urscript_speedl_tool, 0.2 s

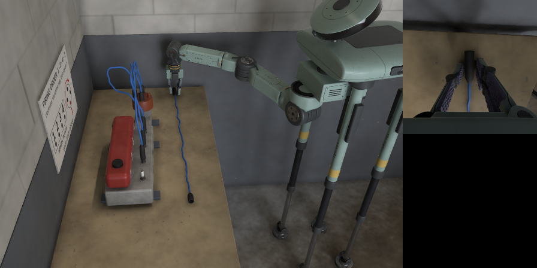R -123 1067 1811, -2 99 14, 99 0 13, 28. Base. Camera 1091, 1 60 80, 100 -2 0

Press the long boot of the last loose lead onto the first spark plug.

speedl(in_tool([-0.002, 0.001, 0.005, 0.00, 0.00, 0.00]), a=5)
rq_move(195)
set_base([0.000, 0.000, 0.00])
